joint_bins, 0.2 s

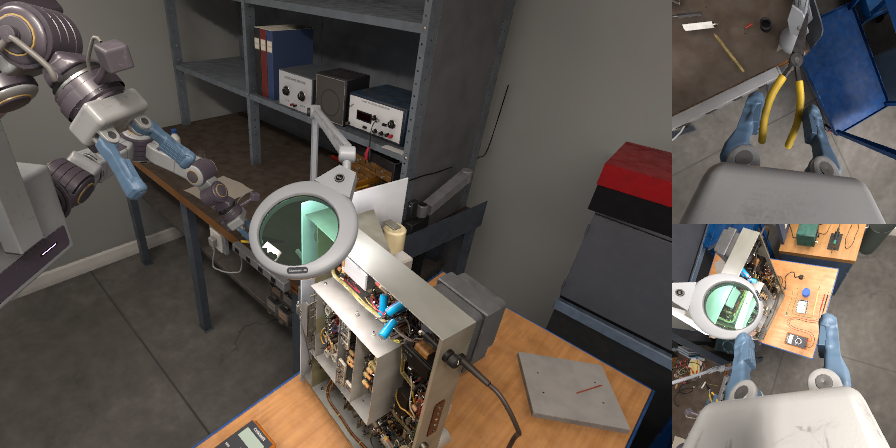R joints 155 -9 -7 33 -7 -79 20, 514 -182 630, 69 -14 -71, -20 -98 0, 72. L joints 150 88 15 106 42 18 -68, 406 457 113, 58 11 -81, 19 -98 0, 43. Torso joints 786. Base. Camera 753 -595 841, -8 85 -53, 99 12 5

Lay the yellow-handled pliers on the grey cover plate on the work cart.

128 128 128 129 128 128 128 255 128 129 128 128 129 128 128 116 128 121 107 118
